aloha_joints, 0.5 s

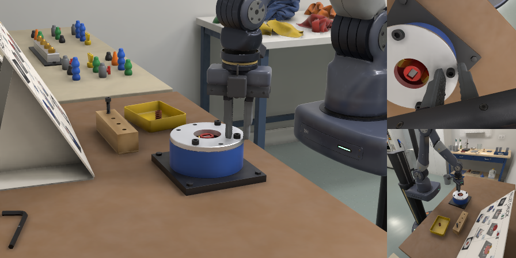R joints -8 27 108 0 45 139, 412 50 948, 0 0 -100, -75 66 0, 21. Torso joints 538. Base. Camera 1043 947 1329, -48 -81 -33, -86 51 0
[-0.141, 0.474, 1.884, -0.003, 0.784, 2.431, 0.19, 0.538, 0.000, 0.000, 0.000]

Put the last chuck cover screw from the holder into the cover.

[-0.068, 0.425, 1.844, -0.004, 0.873, 2.119, 0.19, 0.538, 0.000, 0.000, 0.000]
